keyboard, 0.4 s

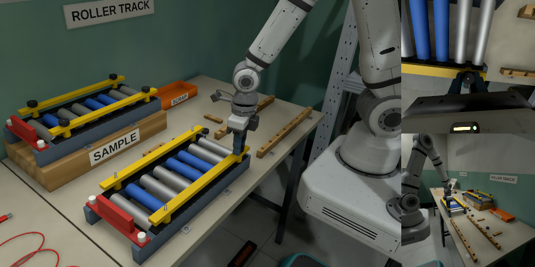R 127 520 769, 0 100 0, 45 0 89, 29. Base. Camera 622, 1 52 85, 100 -2 0

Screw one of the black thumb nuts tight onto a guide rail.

> e4 x9
